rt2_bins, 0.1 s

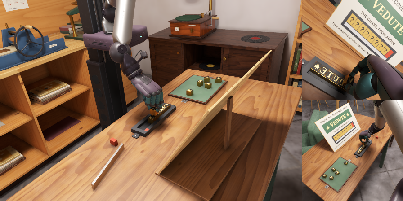R 528 -314 67, 0 0 -100, 100 4 0, 10, tips 15 30 124, 15 65 125, 7 45 63, -10 42 56, -22 41 51. Base. Camera 1025 -912 528, -57 67 -48, 79 61 -9

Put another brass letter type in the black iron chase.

0 127 123 128 127 128 127 255 128 128 128 128 128 128 128 128 128 128 128 128 128 128 128 128 128 128
